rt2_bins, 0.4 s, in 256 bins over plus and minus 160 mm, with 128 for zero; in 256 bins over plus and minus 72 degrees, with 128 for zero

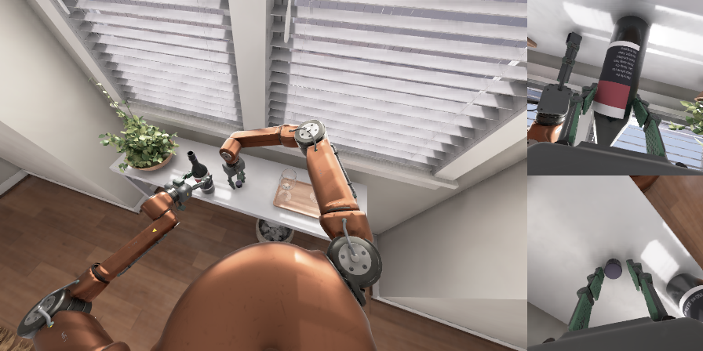R 626 -135 30, 0 0 -100, -24 97 0, 53. L 681 22 142, 58 -69 -42, 76 64 0, 73. Camera 103 -32 862, 50 -25 -83, -45 -89 0

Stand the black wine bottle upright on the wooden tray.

0 127 127 128 128 128 128 157 128 128 128 128 128 128 137
